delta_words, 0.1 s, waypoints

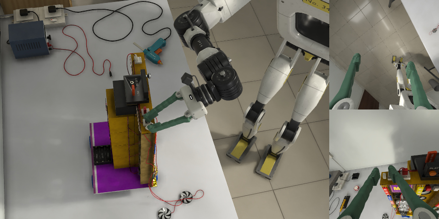R 17 1049 624, -86 40 -31, -30 8 95, 24. L 808 868 445, -2 100 -3, -85 0 53, 124. Camera 1580, 5 84 54, 100 -5 0

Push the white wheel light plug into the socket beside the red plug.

R right 1 up 2 tipleft 1 L right 0 tipaway 0
